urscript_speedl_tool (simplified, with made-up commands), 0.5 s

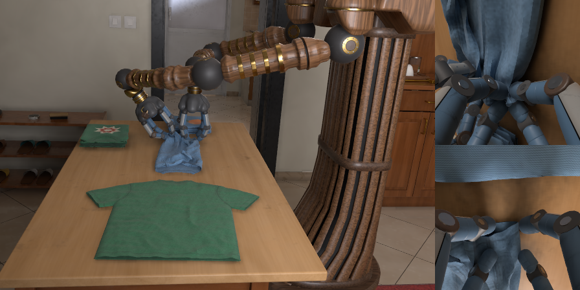R -72 559 1729, 0 100 0, 80 0 -61, 49, tips 0 -34 179, 34 0 179, 0 34 179, -34 0 179. L -169 558 1712, 60 80 7, -52 46 -72, 8, tips 0 16 175, 14 2 174, -1 -12 173, -12 1 173. Base. Camera 584, 2 33 94, 100 -5 0

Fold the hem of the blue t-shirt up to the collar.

right: speedl(in_tool([-0.007, -0.002, 0.012, 0.00, 0.00, 0.00]), a=5)
right: rq_move(191)
right: set_thumb([0.000, 0.000, 0.000])
right: set_index([0.000, 0.000, 0.000])
right: set_middle([0.000, 0.000, 0.000])
right: set_ring([0.000, 0.000, 0.000])
left: speedl(in_tool([0.000, 0.000, 0.000, 0.00, 0.00, 0.00]), a=5)
left: rq_move(255)
left: set_thumb([0.000, 0.000, 0.000])
left: set_index([0.000, 0.000, 0.000])
left: set_middle([0.000, 0.000, 0.000])
left: set_ring([0.000, 0.000, 0.000])
set_base([0.000, 0.000, 0.000])
